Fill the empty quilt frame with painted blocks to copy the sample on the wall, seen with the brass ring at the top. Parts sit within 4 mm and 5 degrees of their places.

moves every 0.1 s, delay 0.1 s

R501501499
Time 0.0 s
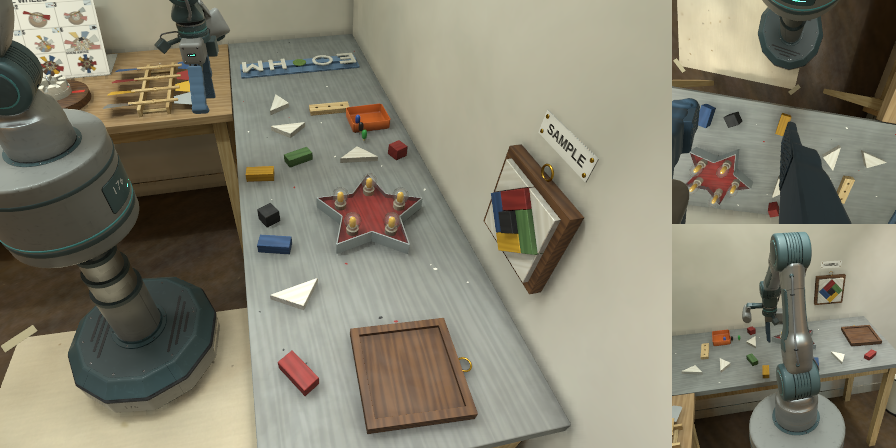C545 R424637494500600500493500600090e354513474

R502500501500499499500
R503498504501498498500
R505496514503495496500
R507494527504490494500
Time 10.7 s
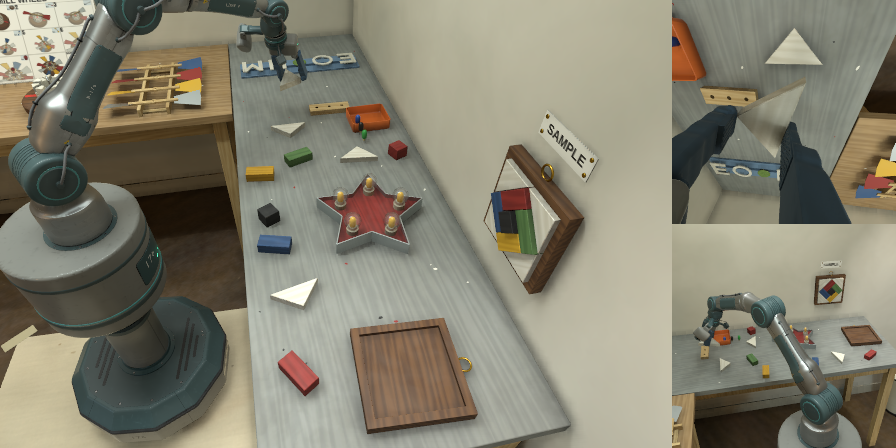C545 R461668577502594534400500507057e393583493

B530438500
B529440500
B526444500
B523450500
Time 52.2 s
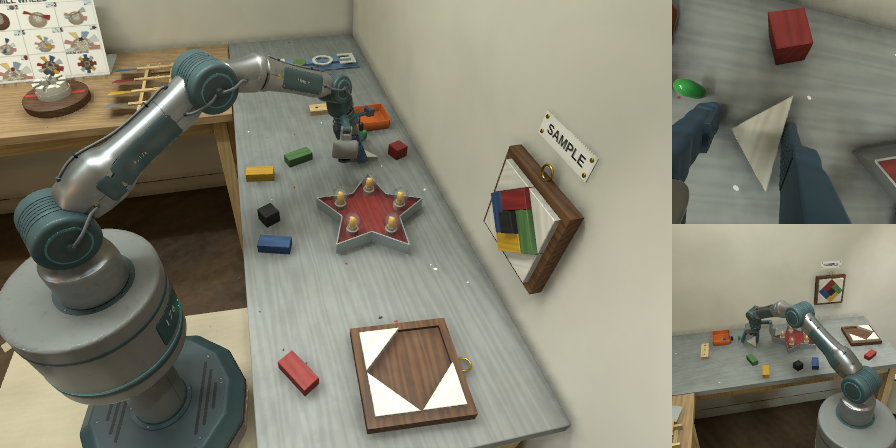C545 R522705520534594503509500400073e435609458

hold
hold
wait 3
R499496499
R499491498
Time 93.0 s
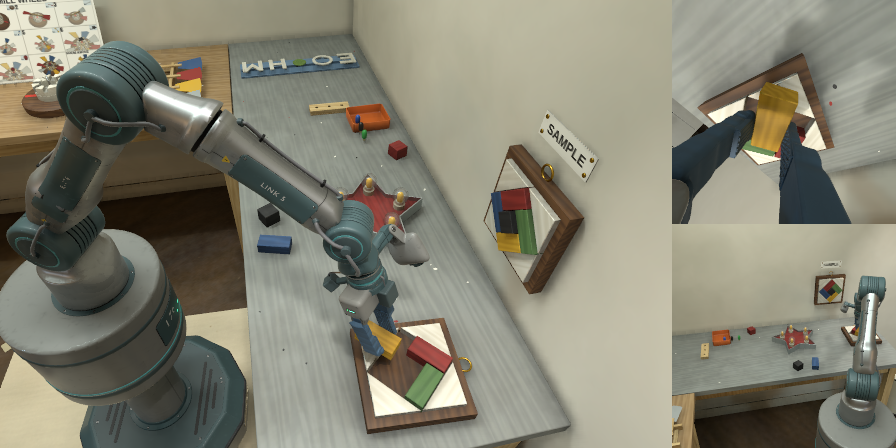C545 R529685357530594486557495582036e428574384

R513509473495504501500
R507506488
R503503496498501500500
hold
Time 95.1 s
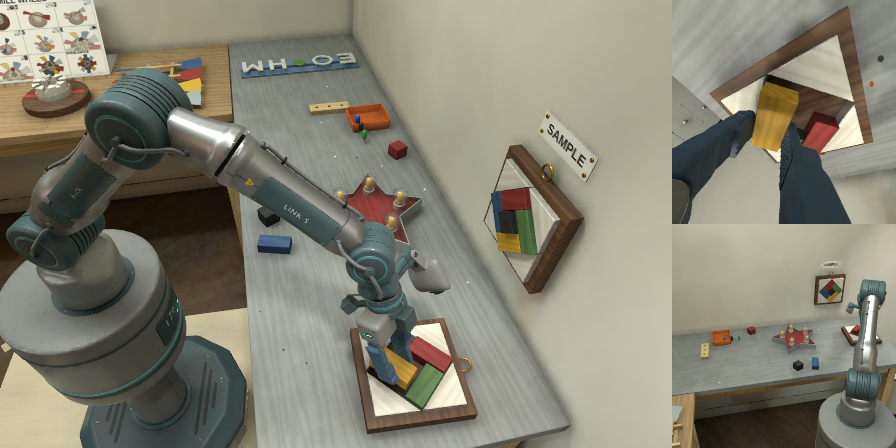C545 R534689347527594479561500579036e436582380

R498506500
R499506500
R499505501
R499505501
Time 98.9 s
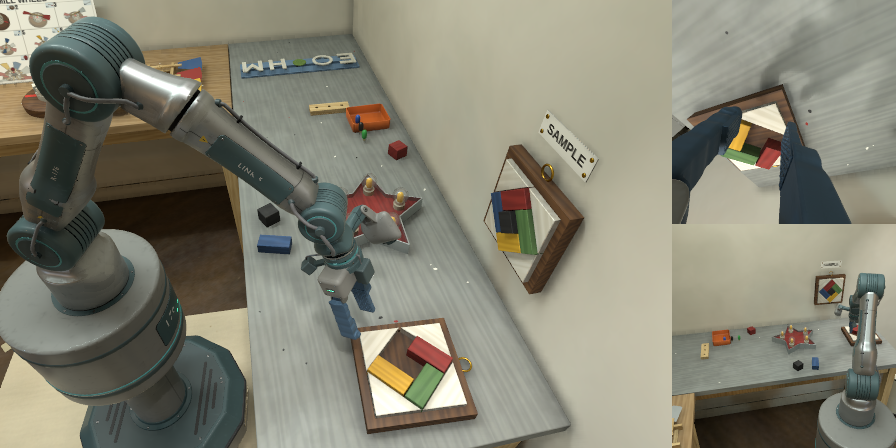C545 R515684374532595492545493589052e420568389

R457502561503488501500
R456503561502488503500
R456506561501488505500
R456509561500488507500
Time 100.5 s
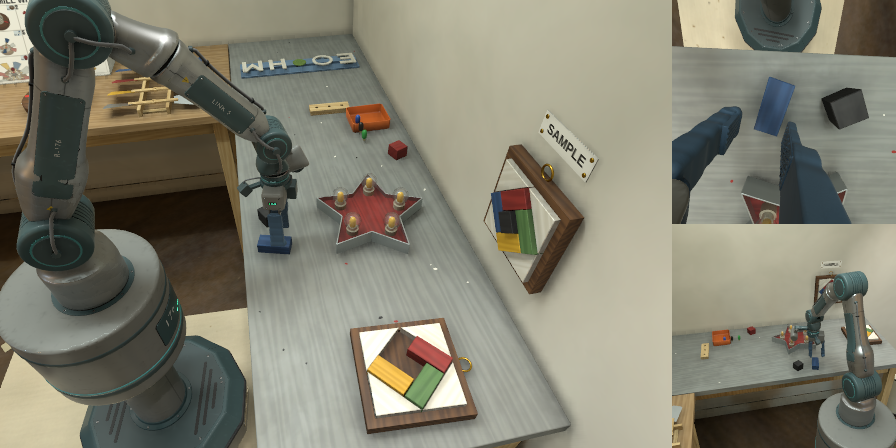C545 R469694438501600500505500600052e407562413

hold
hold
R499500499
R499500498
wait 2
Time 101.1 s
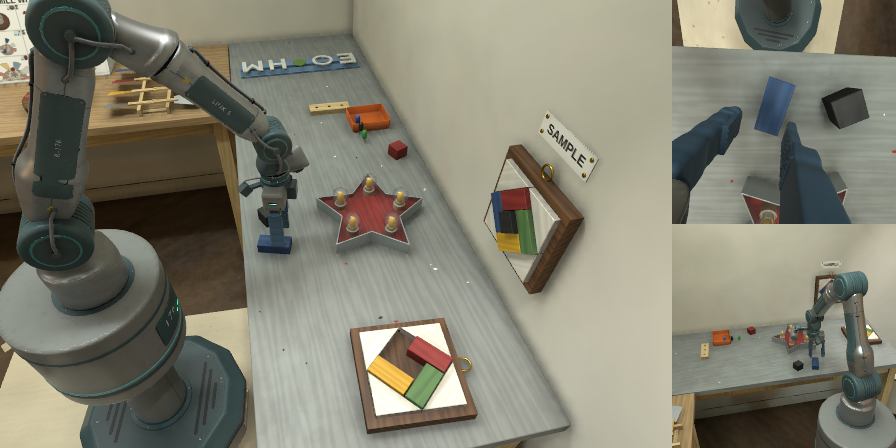C545 R469694437501600500505500600052e407562413

hold
R499502500
R500505500
R500511500500502501500
R499516499501503501500
R499518498501503500500
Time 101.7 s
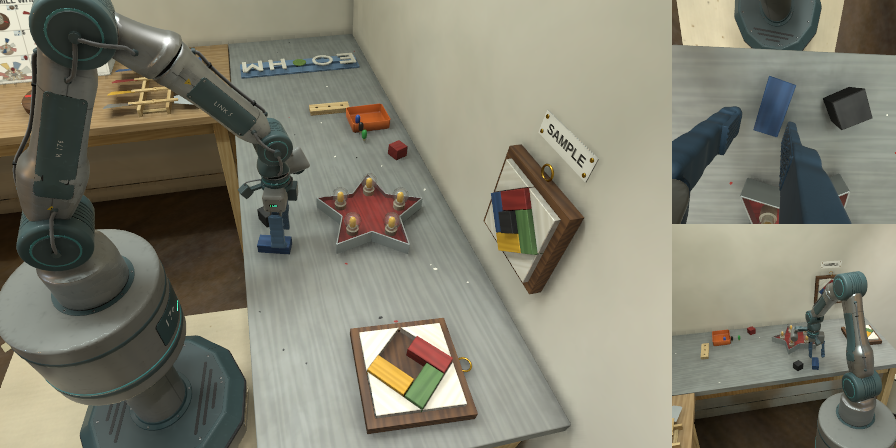C545 R470696437500600500506500600052e408563414

R499517497
R499513498
R498508499
R499503499
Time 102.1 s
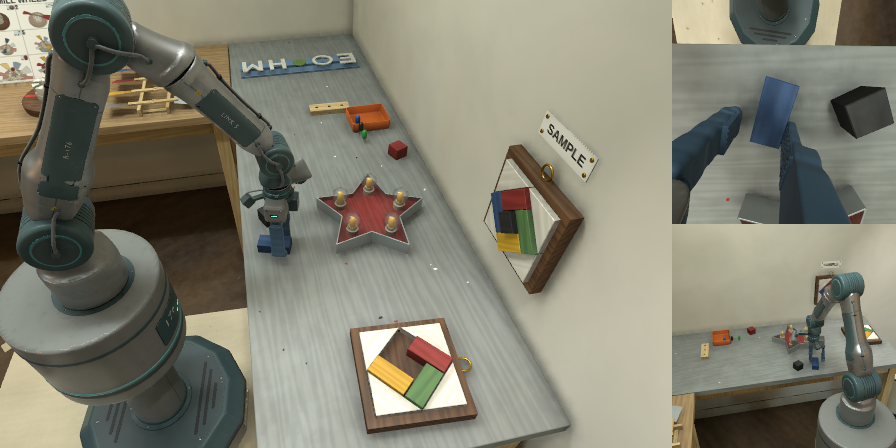C545 R470702437500600501509499600052e413565415

hold
hold
R499501500500500500477
hold
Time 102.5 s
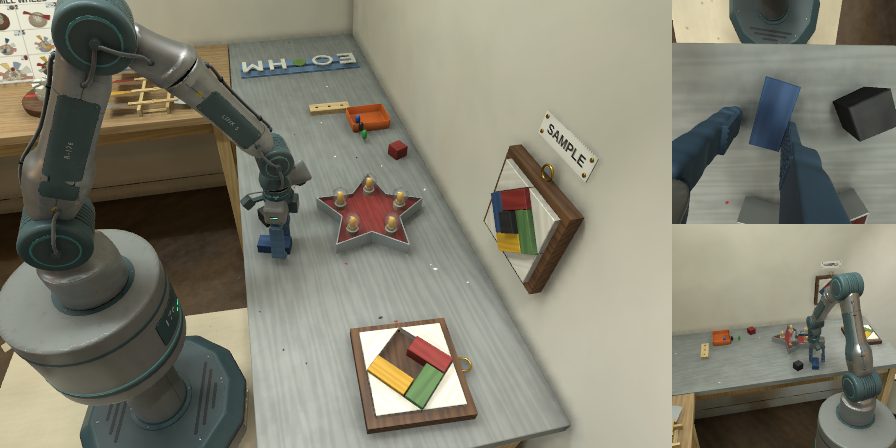C545 R469703436500600501509499600052e413565415

hold
hold
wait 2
R501496498500502498500
R505491494501505496500
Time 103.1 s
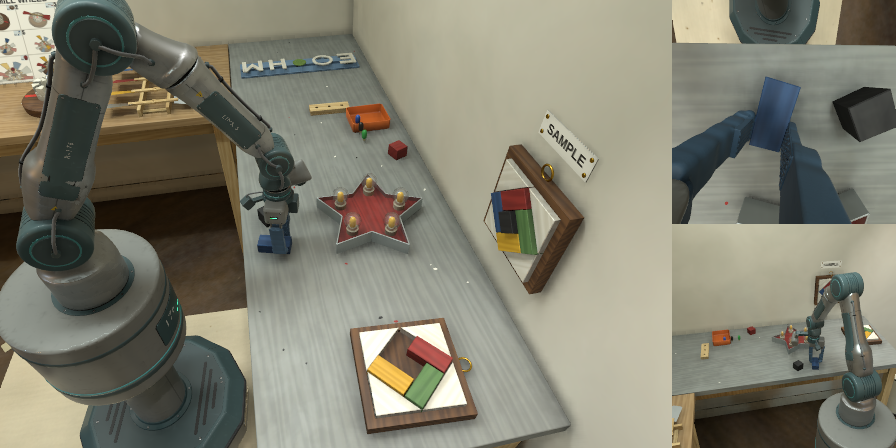C545 R469703437500600500509500600036e413565415

R512483485502511494500
R520478474503518492500
R530473463505526490500
R536471455506533488500
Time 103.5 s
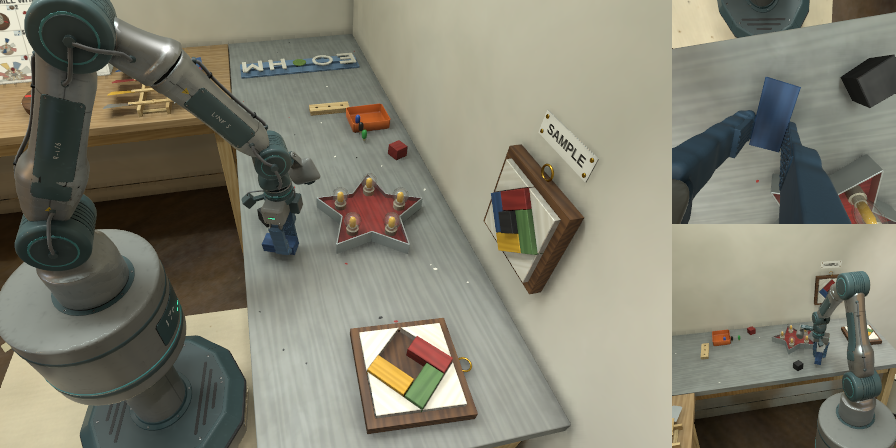C545 R476696429510599503528494596036e408562410

R540471450506536488500
R542472448505537489500
R542477447506538491500
R541483447506538492500
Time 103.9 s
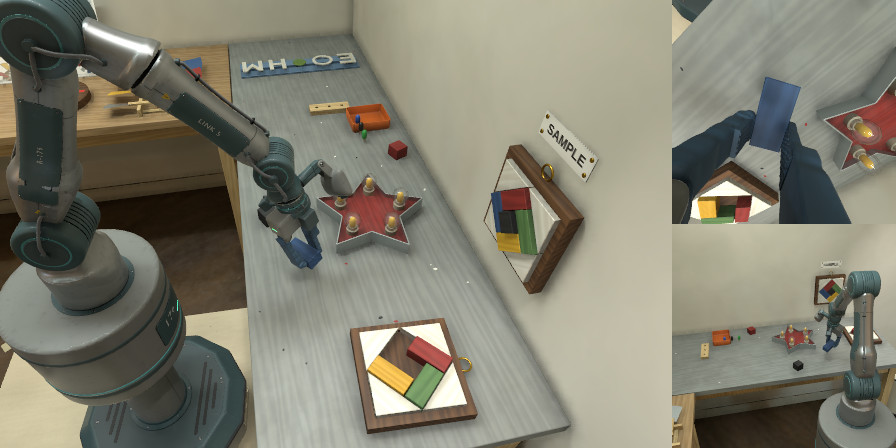C545 R493684409526596503570479569036e404560401

R541491447507537495500
R540498447507537498500
R540504447508537501500
R539509447508537504500
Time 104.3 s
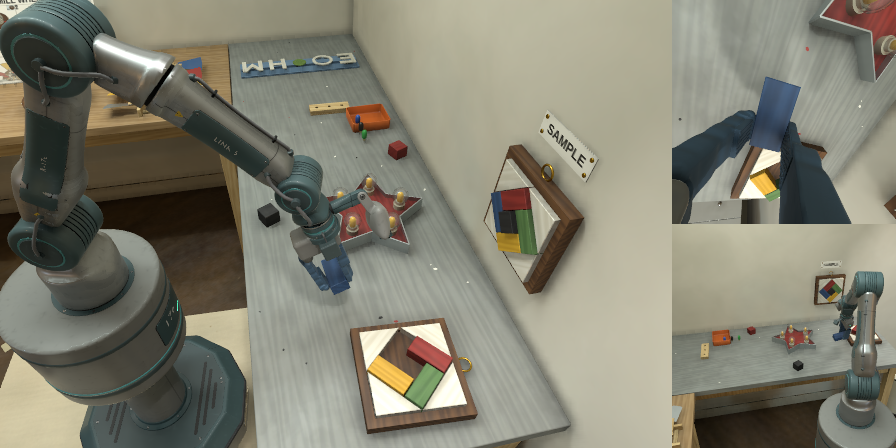C545 R510680387531595498593470521036e411563395

R538512447508537508500
R537514448507537510500
R534515452506535511500
R530515458505531512500
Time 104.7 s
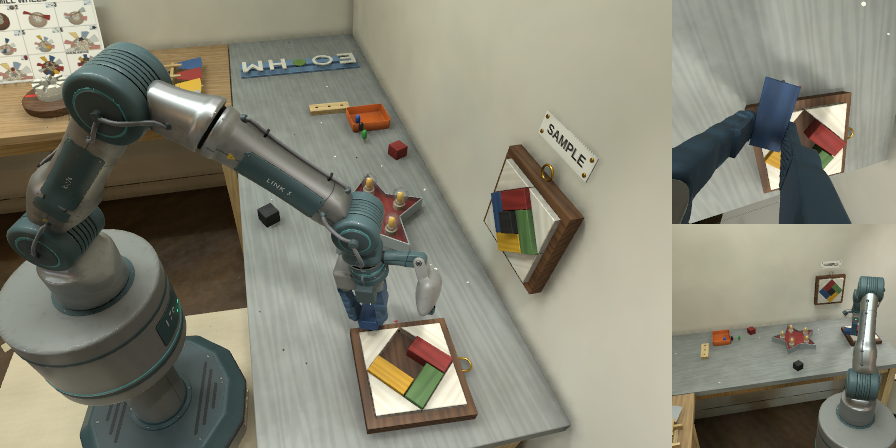C545 R526685365517598497593483467036e429575385

R522512470504523511500
R513509481502516509500
R505506491500508505500
R501504497500503502500
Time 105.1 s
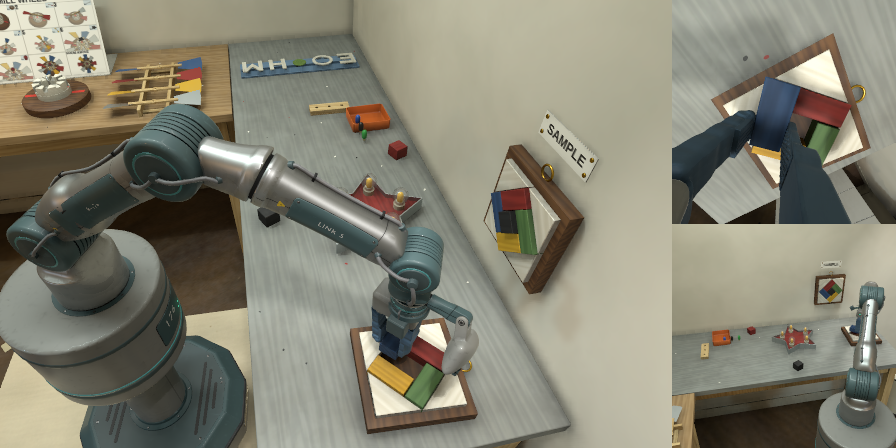C545 R534689354501600500580499440036e445593377

hold
R499500501500500500500
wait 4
R499500501
hold
hold
R499500501
hold
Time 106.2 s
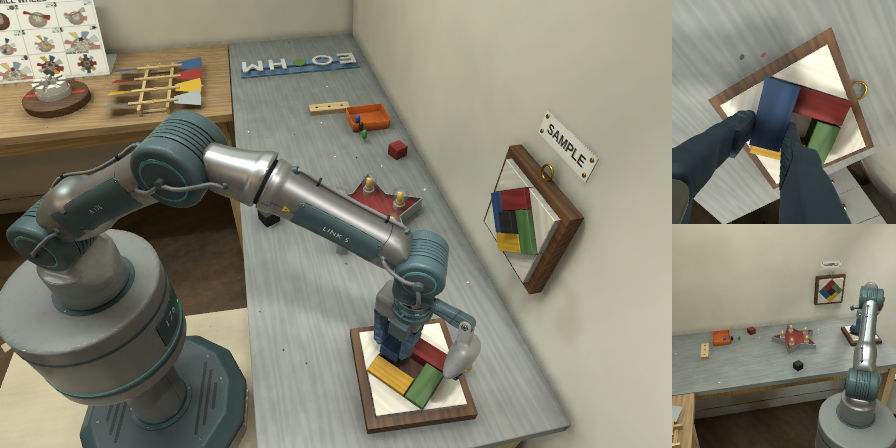C545 R534690353500600500579500439036e447595376

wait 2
R499501501
R499503501
R498505501
R498505501
R498505501
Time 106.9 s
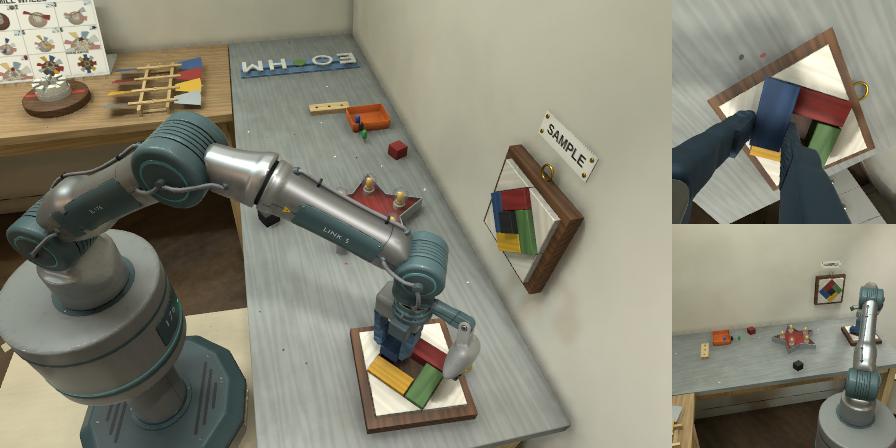C545 R534691353500600500579500439036e447595376

R499506501
R499507501
R499506500
R499506500
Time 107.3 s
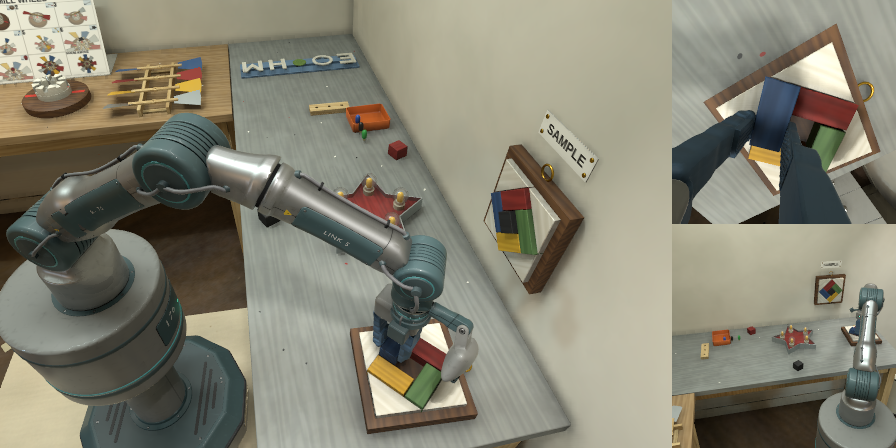C545 R534693354500600500579500439036e447596376

R499506500
R499506501
R499506501
R499506501
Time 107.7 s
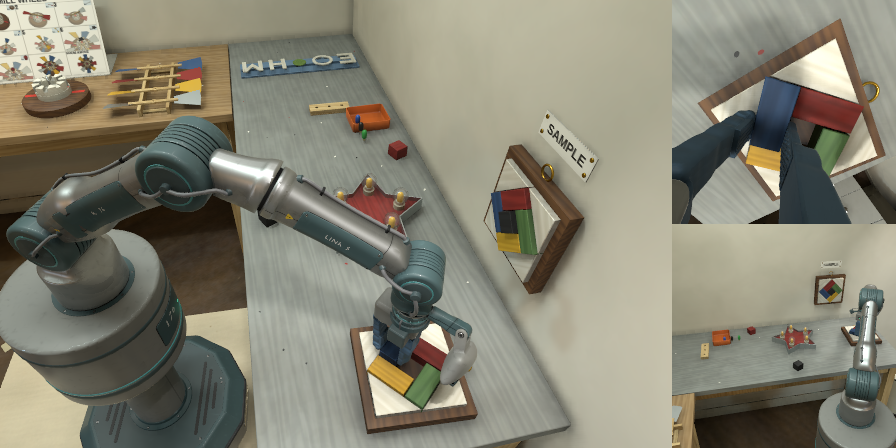C545 R534696353500600500579500439036e448597376

R499506501
R499504501
R498503501
hold
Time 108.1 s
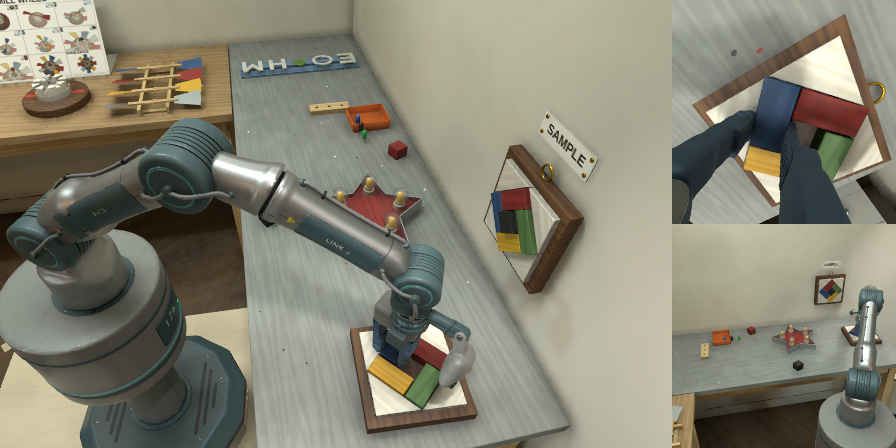C545 R534698353500600500579500439036e448598376

hold
R499501501500499500500
hold
R499501501500500500514
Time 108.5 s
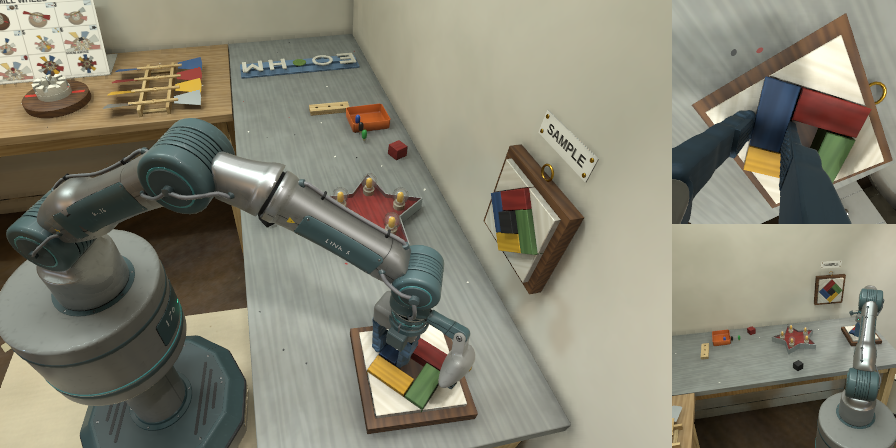C545 R534698353500600500579500439036e448598376

R499501501500500500509
hold
R499501501
hold
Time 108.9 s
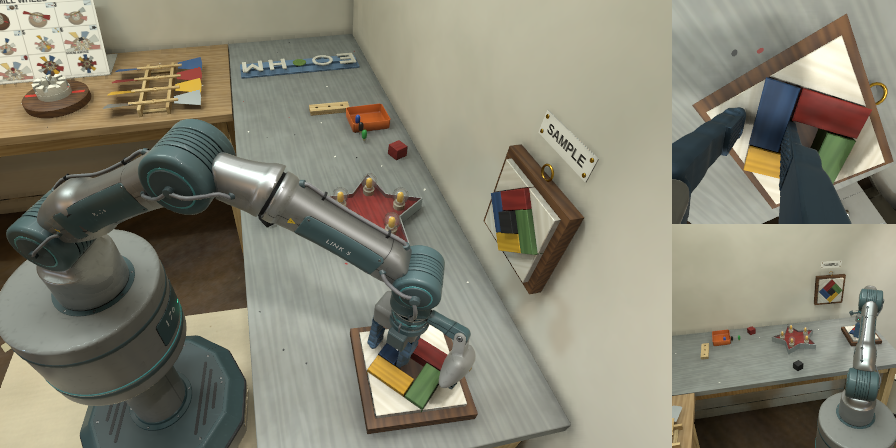C545 R534698354500600500579500439045e449598375

R500500500
R501499499
hold
hold
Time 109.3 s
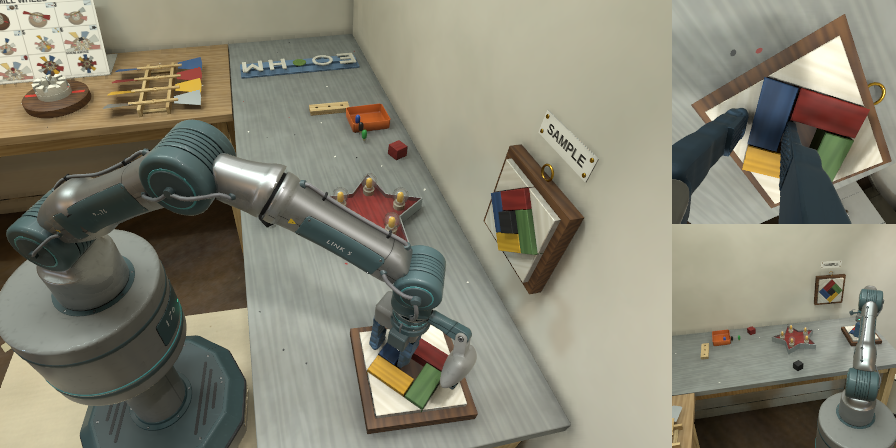C545 R534698353500600500579500439045e449598375

hold
R499496501
R499491501
R497484505499498497500
R493479511498496493500
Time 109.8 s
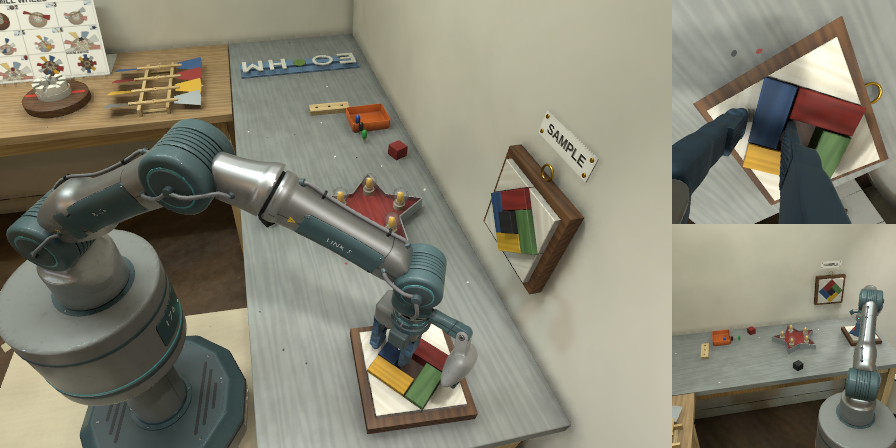C545 R534696353500600500579500439045e448598376

R485474524497492490500
R478473535497488488512
R471474547496484487500
R466477553496482488500
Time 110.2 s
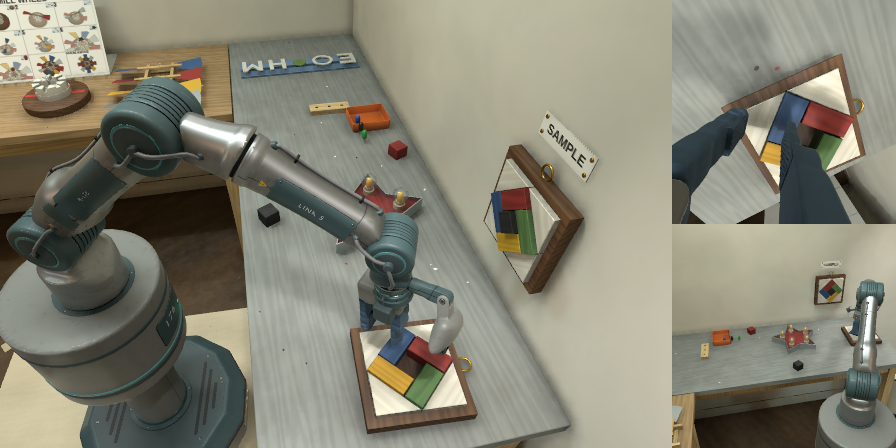C545 R529687362513599497585487448046e437582382

R463483558496481489500
R462490558497480491500
R461496559498480495500
R461499558498480499500
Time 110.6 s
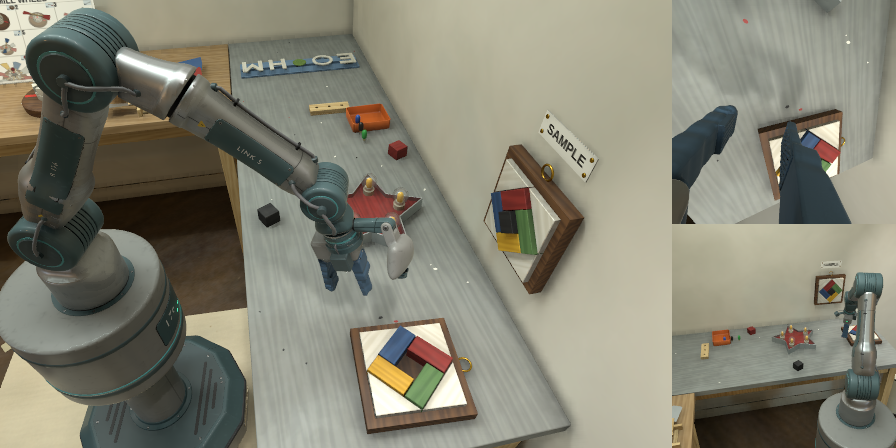C545 R515679385531595496592470474057e416565393

R461501559498481501500
R461501559499481502500
R461502559499480503500
R460504558499480504500
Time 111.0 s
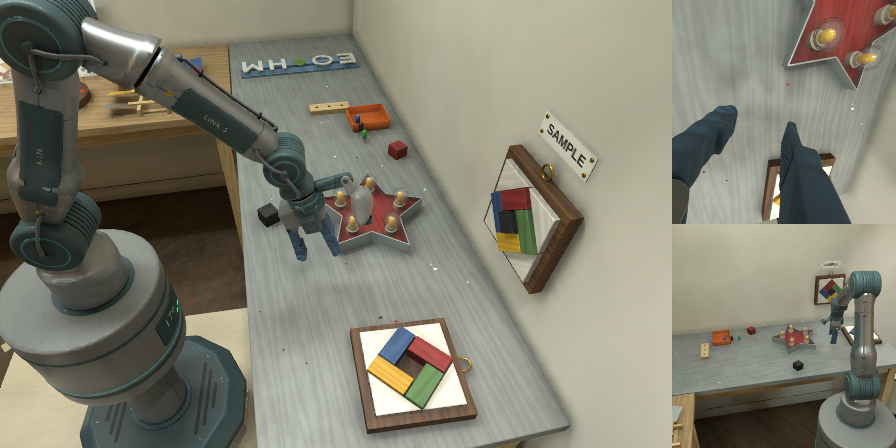C545 R499679409532595502595468501057e403559401

R459509558498480506500
R459513558498480508500
R459516558497480510500
R460517557496481512500
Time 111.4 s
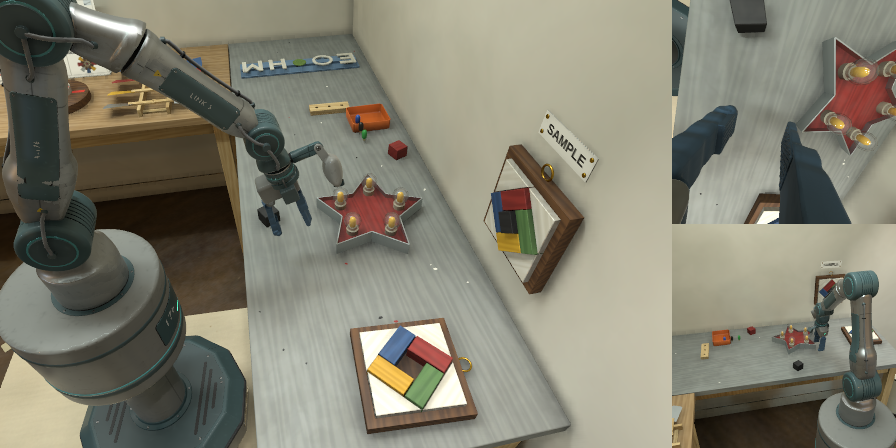C545 R483681433525597506592474529057e397558407

R462517553496482512500
R466516546496483512500
R474514534496488510500
R483511523496492508500
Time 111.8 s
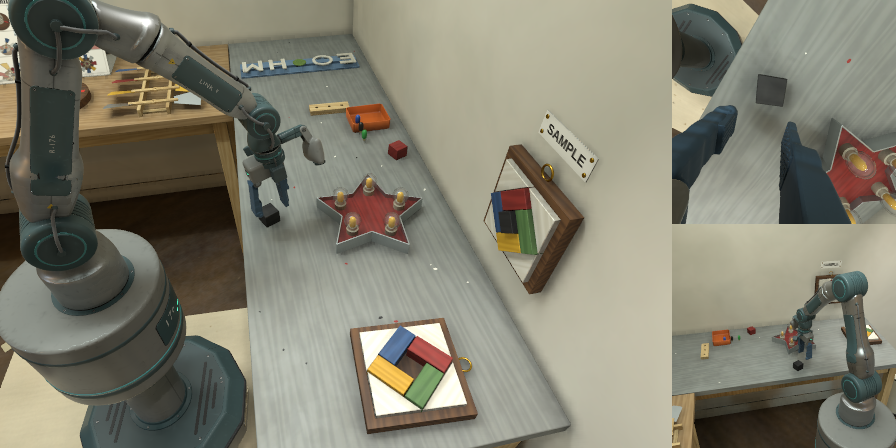C545 R467688454509600503584491554057e400560417

R491507512498496506500
R496504504
R499502500
hold
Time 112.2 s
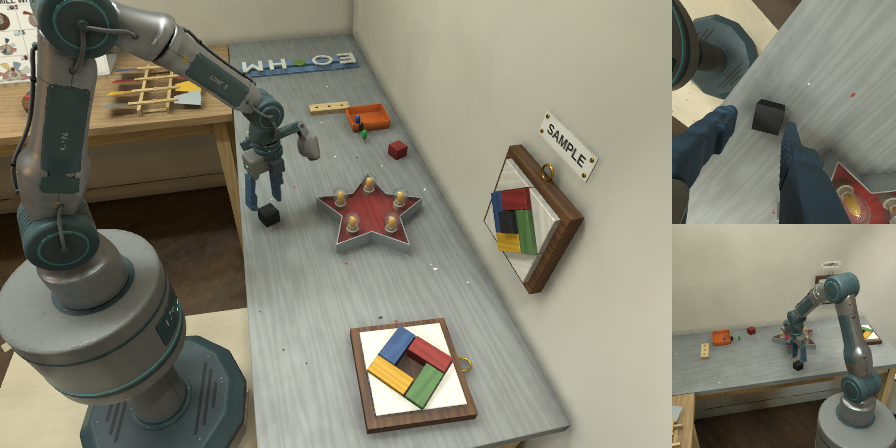C545 R462691461500600500580500560057e404563422

hold
hold
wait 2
R499501498
hold
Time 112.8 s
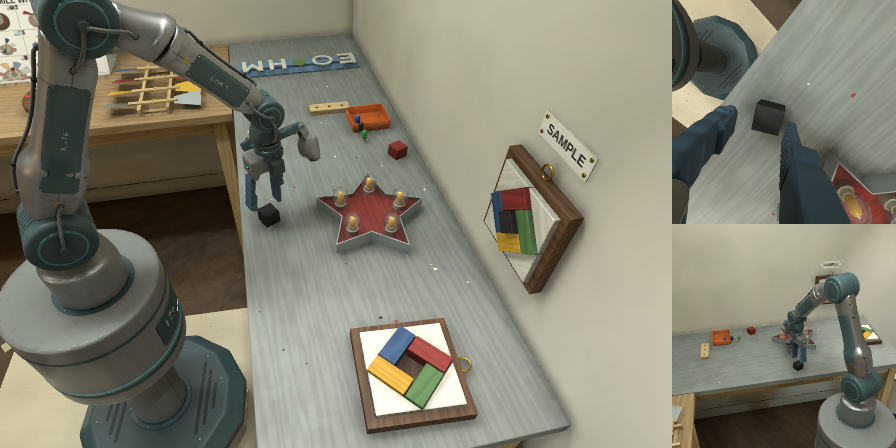C545 R463691461500600500580500560057e404563422

hold
hold
R500502499
R500505499500499500500
R499511500500498500500
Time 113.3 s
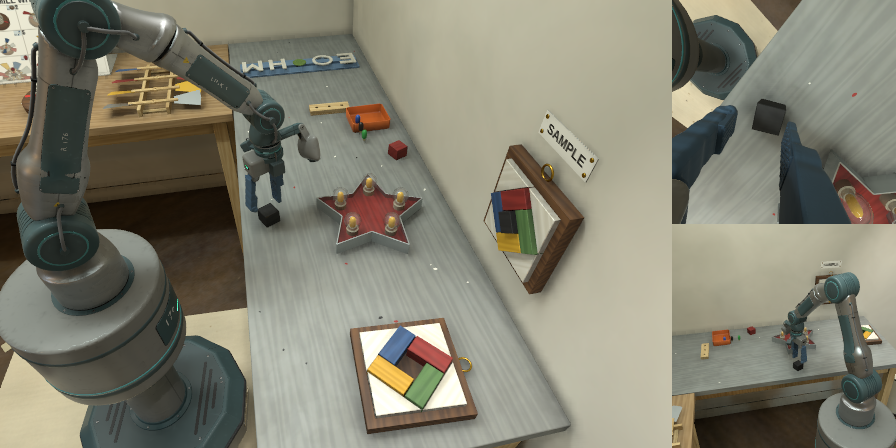C545 R463692460500600500580500560057e404563422

R498516500500496500500
R498518499
R497517498
R497513498
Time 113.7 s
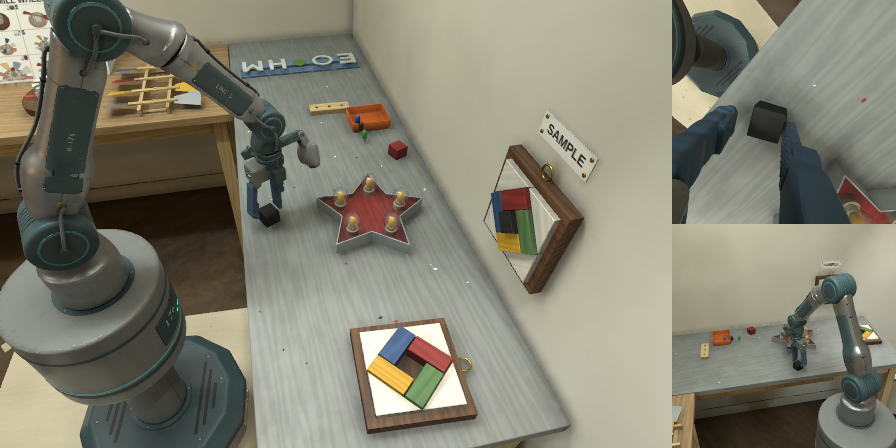C545 R462698460500600500577500563057e407565424

R498508498
R499503499
hold
R499500500500500500477
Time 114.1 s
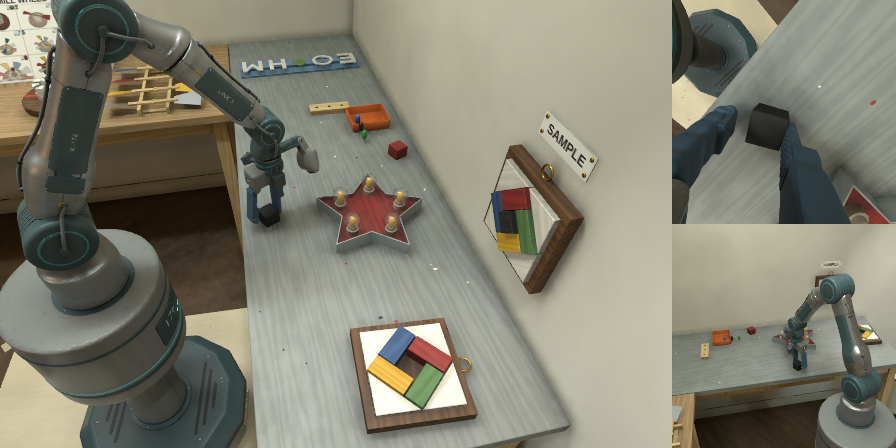C545 R462701460500600500578500563057e409566425

hold
hold
hold
hold
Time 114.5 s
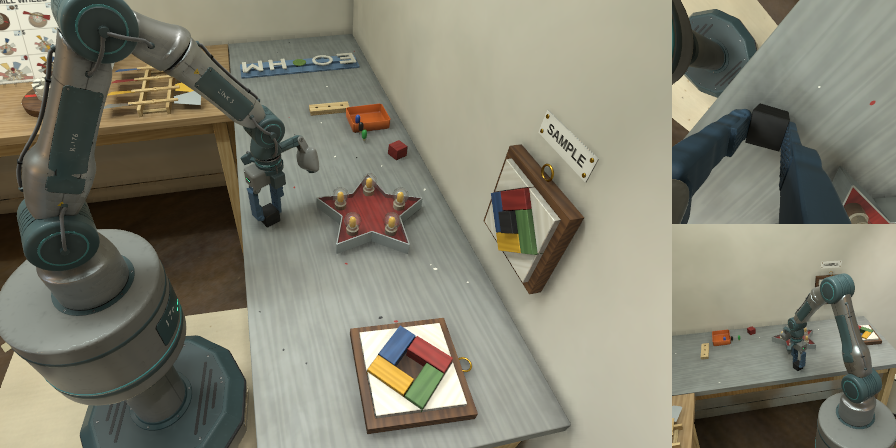C545 R462701460500600500578500563041e409566425

hold
R499500499500500500492
hold
hold
R502497497501500498500
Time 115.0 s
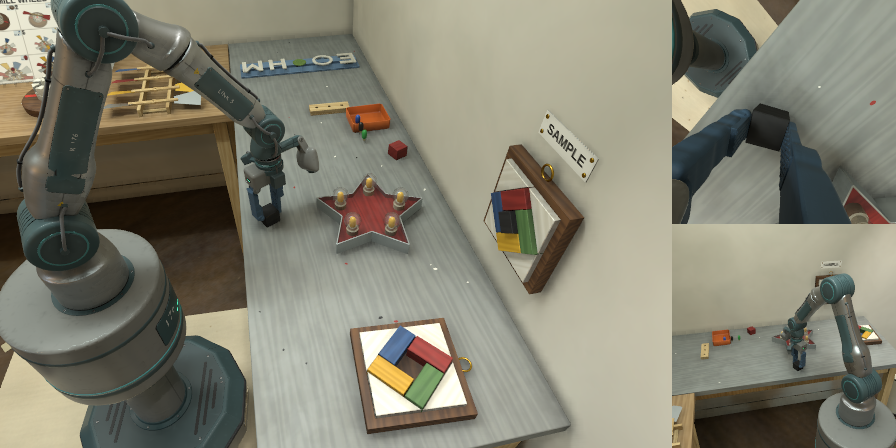C545 R462701460500600500578500563041e409566425

R505491493502499497500
R513483483503499494500
R522477471504498492500
R532472458504497490500
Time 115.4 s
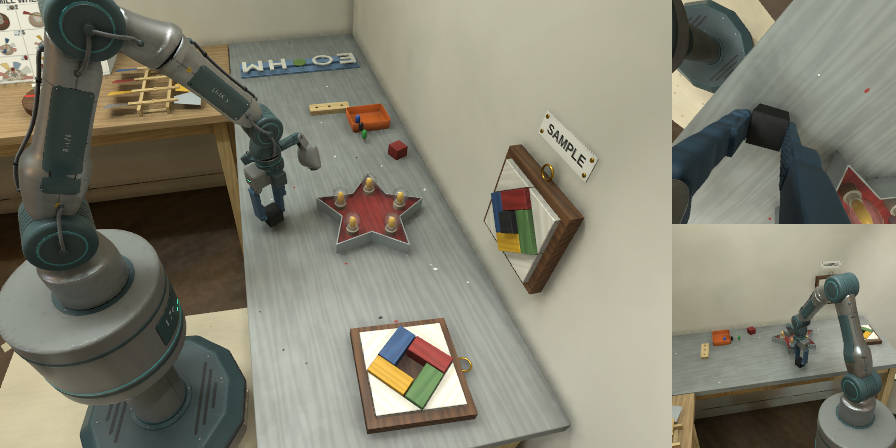C545 R466696456506600503577493564041e406564421

R540470449502497488500
R544469443500497487500
R545470441498497487500
R545474440497498489500
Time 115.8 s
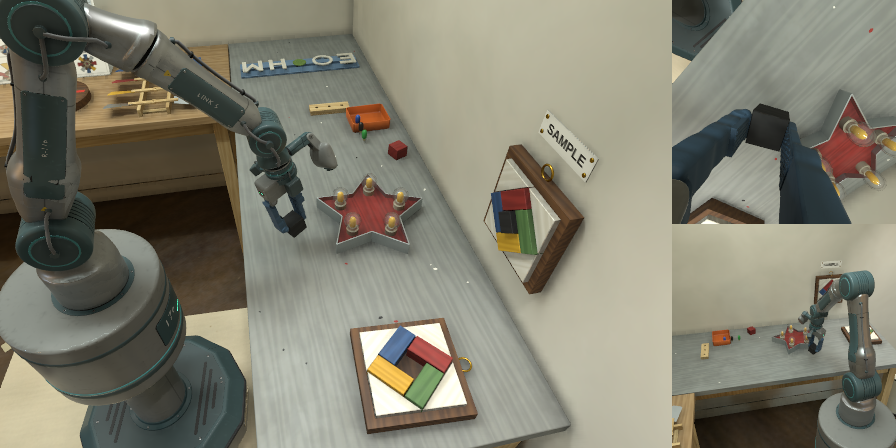C545 R483683435522597508571479567041e400559409

R545479441495498492500
R545487440494497495500
R544494440494497496500
R544500440494498497500
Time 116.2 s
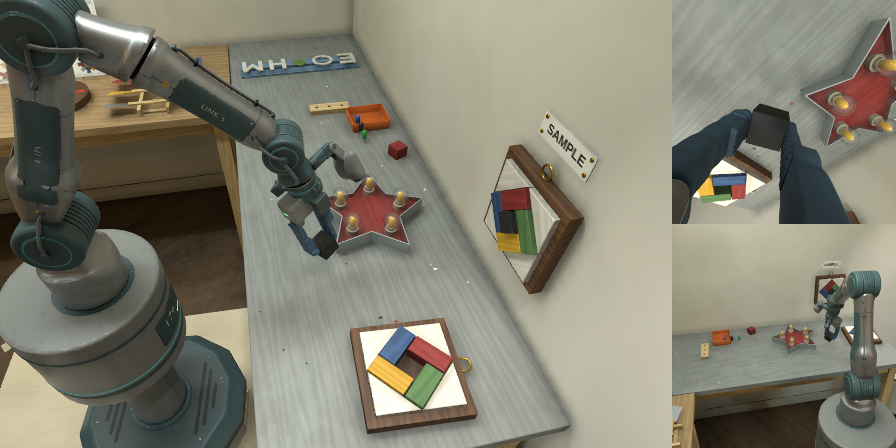C545 R501675410531595504566476571041e402559402

R544503440494498499500
R543507440494497502500
R542511440495497506500
R542515441496497509500
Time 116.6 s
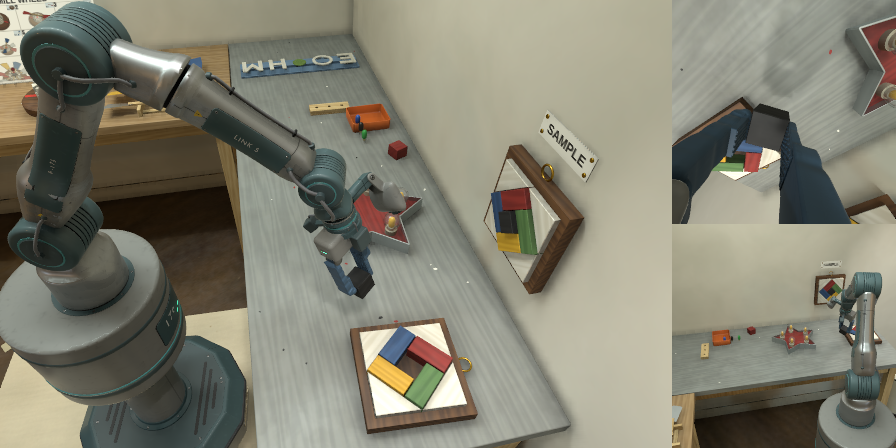C545 R519677385530596499563482576041e416565394

R542517442498497512500
R538518446499497513500
R533517452500498513500
R523514465501498511500
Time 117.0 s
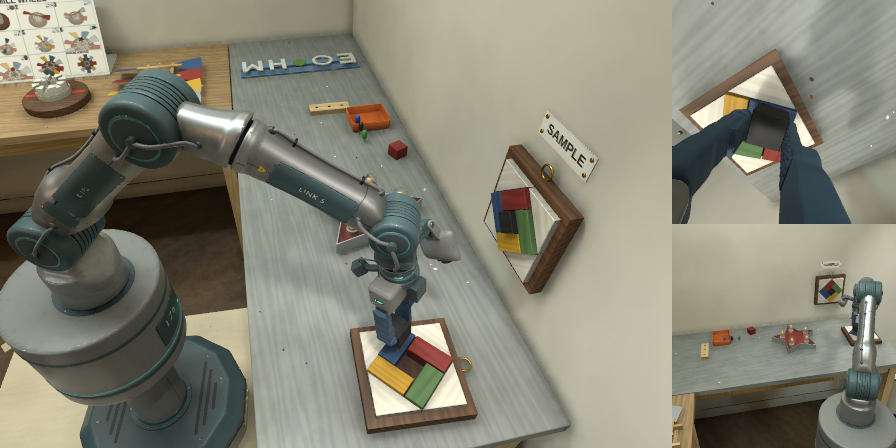C545 R536683362512599498561494579041e438583383

R515510477501499509500
R506506490501499506500
R502504497
hold
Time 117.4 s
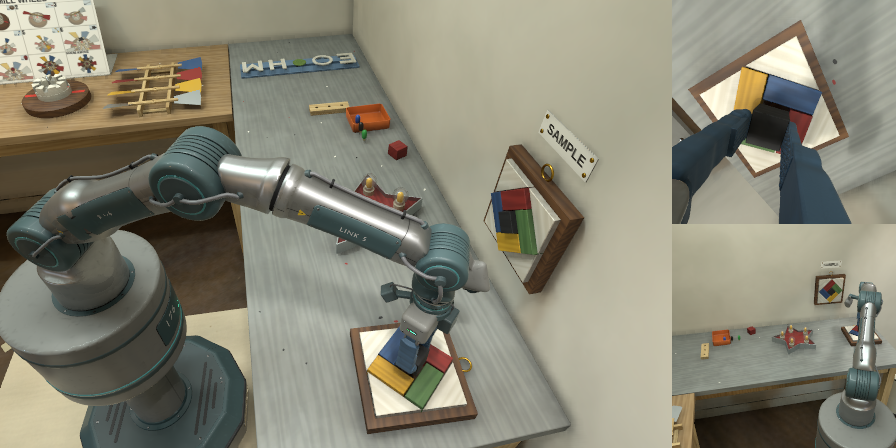C545 R542687354500600500560500580041e451601376

hold
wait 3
R498500502
hold
R499500502
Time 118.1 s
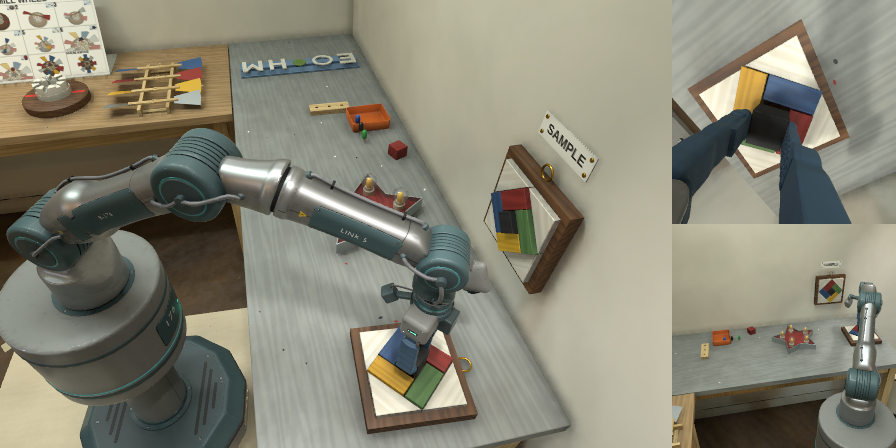C545 R542687354500600500560500580041e451602376

hold
hold
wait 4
R498501501
R498502501
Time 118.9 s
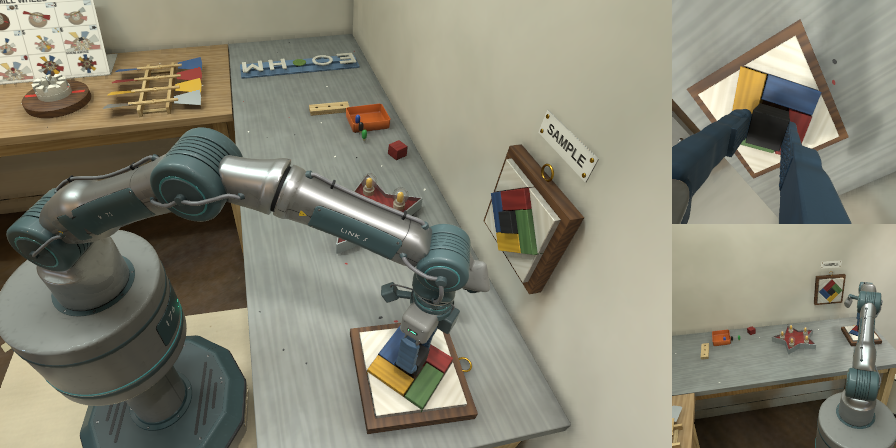C545 R542687354500600500560500580041e451602376

R499504501
R499505501500501500500
R499506501
R499506501
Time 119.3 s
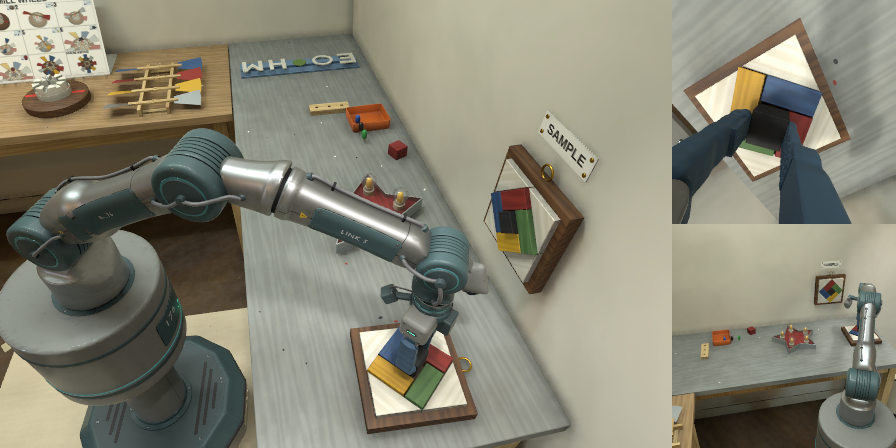C545 R542689354500600500561500579041e451602376

R499506501
R498506501
R498506500
R499506500
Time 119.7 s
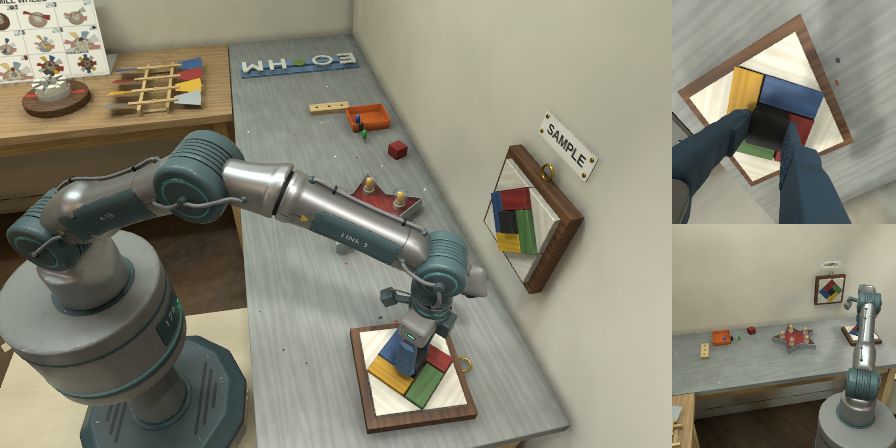C545 R542691354500600500561500579041e452603376

R499507500
R499507501
R499506501
R499505501
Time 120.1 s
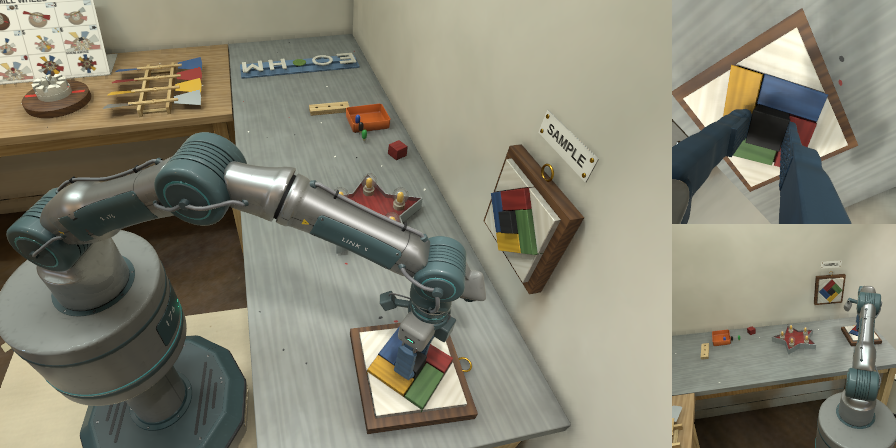C545 R542694354500600500561500579041e452604376

R499504501
hold
hold
R499501501500500500515
R499501501500500500509
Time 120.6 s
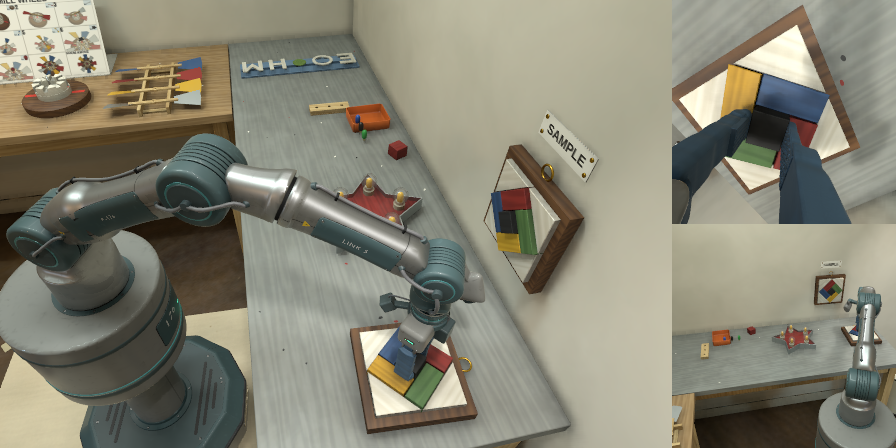C545 R542695354500600500561500579041e453604376

hold
hold
hold
hold
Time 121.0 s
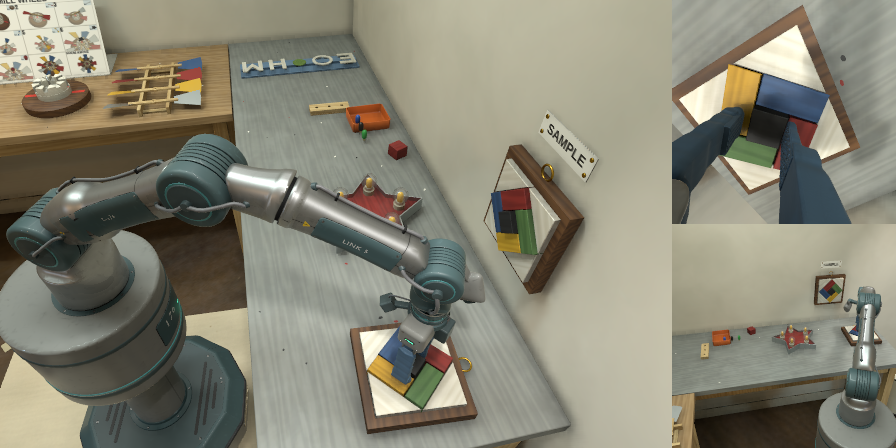C545 R542695354500600500561500579050e453605376

hold
R500500502
R500500503
hold
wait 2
